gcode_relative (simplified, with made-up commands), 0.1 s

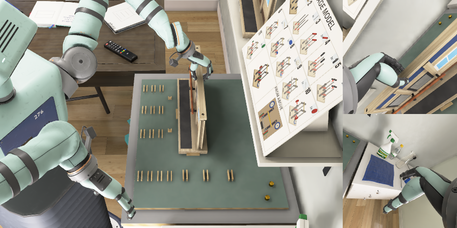R 430 -54 347, 0 0 -100, 100 0 0, 81, tips 13 -10 103, 18 89 104, 3 90 105. L 338 542 212, 1 0 -100, -85 -53 -1, 18, tips 13 -22 105, 18 -52 105, 3 -53 105. Base. Camera 746 -316 1106, -34 56 -76, 85 53 0

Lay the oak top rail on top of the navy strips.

T2 G91 G1 X0.0 Y0.0 Z0.0 A0.0 B0.0 C0.0 S3.2
